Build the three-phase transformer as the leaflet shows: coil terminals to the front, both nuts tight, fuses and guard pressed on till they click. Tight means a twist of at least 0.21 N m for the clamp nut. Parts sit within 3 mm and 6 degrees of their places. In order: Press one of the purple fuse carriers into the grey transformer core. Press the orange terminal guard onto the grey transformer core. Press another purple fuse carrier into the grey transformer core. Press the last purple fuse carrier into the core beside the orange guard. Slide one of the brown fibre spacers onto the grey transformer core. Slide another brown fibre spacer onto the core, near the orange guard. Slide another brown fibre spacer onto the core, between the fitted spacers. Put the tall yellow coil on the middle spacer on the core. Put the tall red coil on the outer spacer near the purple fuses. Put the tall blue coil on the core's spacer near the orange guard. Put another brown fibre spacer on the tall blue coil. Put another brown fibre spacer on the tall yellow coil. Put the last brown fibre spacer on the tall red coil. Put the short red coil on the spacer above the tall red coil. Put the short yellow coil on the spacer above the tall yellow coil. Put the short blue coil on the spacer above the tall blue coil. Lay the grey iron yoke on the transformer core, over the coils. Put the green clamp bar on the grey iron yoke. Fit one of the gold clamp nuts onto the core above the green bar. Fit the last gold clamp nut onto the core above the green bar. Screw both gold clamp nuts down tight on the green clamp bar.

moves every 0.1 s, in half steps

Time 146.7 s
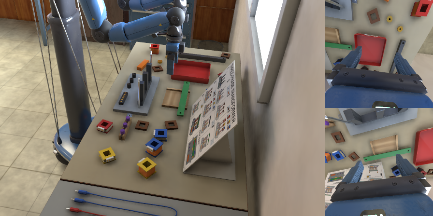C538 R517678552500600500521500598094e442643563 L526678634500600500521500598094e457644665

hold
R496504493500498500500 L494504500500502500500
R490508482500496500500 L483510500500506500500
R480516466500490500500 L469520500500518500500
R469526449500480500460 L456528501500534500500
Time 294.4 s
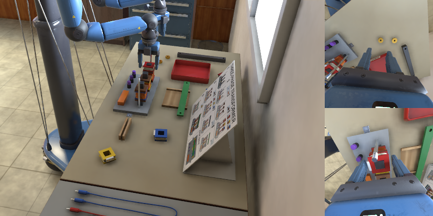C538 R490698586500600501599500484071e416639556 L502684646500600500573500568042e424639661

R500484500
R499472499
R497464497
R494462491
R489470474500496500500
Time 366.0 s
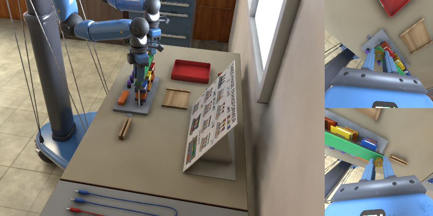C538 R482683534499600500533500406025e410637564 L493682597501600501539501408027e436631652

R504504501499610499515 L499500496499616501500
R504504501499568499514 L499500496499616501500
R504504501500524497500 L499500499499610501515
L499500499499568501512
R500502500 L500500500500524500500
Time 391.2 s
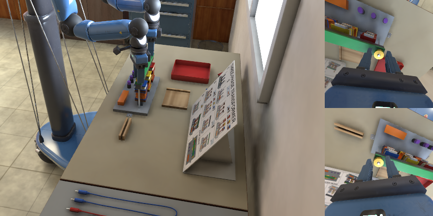C538 R482683534500600501455499589039e409637564 L492683597499600499490501600039e436631653

R500500500500382500500 L500498500500384500500
R500498500500384500500 L500498500500384500500
R500500500500384500500 L500500500500382500500
R500500500499384499500 L500500500500382500500
R500500500499384499500 L500500500500384500500
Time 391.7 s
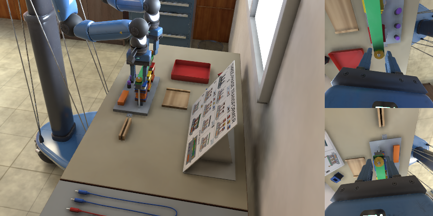C538 R482683534500600500400500500039e409637564 L493683597500600499407500536039e436632653

R500498500500392500500 L500498500500392500500
R500498500500432500500 L500498500500432500500
R500500500500476500500
hold
hold
R500498500500500500494 L497500500500500500494
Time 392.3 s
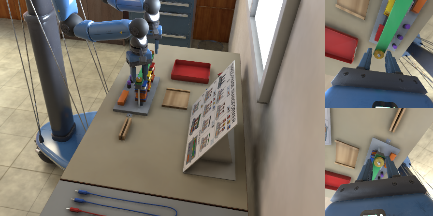C538 R482683534500600500409500460039e409637564 L493683597500600500400500495039e436632653

hold
L500500500
R499500501500500500494
hold
R500500500500500500494 L500498500500500500494
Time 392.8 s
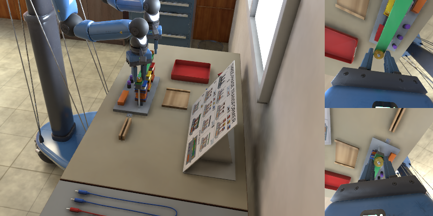C538 R482683534499600500409500459028e409637564 L493683597500600500400500495033e436632653

hold
L500500500500500500494
R500500500500500500494
L500500500500500500494
R500500500500508500500 L500500500500508500500
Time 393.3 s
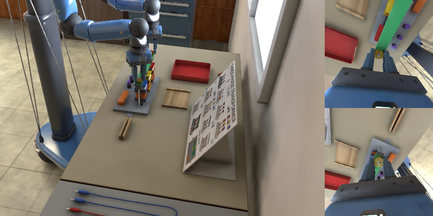C538 R482683534499600500409500459026e409637564 L492683597500600500400500495027e436632653

R500500500500544500500 L500500500500544500500
R500500500500582500500 L500500500500580500500
R500500500500598500500 L500500500500598500500
R500500500500600500504 L500500500500602500500
R500500500499602501500 L500500500499602499500
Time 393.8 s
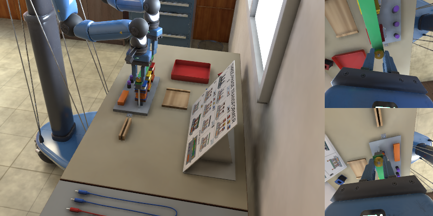C538 R482683534500600500404500528025e409637564 L492683597500600500421500561027e436632653

R500500500499602501500 L500500500499602499500
R500500500499602501500 L500500500500602500500
R500500500500602500500 L500500500501602499500
R499500501500602500500 L500500500499602499500
R499500501500602500500 L500500500500602500500
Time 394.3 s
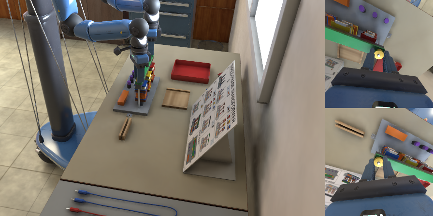C538 R482683534500600500469500595025e410637564 L492683597500600499506501600027e436632653

R499500501500602500500 L500500500500602500500
R499500501499602501500 L500500500499602499500
R499500501499602501500 L500500500499602499500
R499500501500602500500 L500500500500602500500
R499500501500602500500 L500500500500602500500
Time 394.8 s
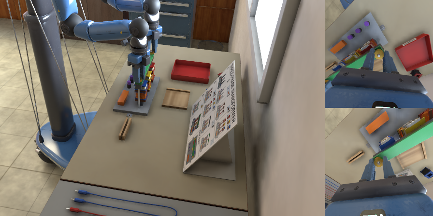C538 R482683533500600500561500579025e410637564 L492683597500600499586500551027e436632653

R499500501500602500500 L500500500499602499500
R499500501500602500500 L500500500499602499500
R500500503499602501500 L500500500501602499500
R500500503499602501500 L500500500501602499500
R500500503500602500500 L499500499499602499500
